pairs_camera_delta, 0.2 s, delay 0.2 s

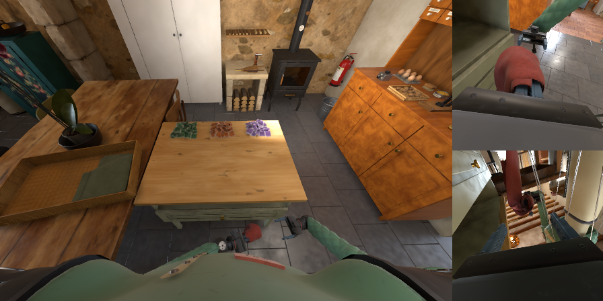R 332 481 944, -95 6 -31, 25 74 -62, 90. L 151 488 881, 88 0 47, 29 80 -53, 4. Base. Head 0 50. Camera 1609, 0 -64 -77

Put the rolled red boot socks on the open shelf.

R: position x=-3 y=+6 z=+10 rotation rx=+0.0 ry=-0.3 rz=+0.0 | L: position x=-4 y=+8 z=+9 rotation rx=+1.4 ry=-0.9 rz=+1.4 grip=-4 | base forward=+0 left=+0 turn_left=+0.0
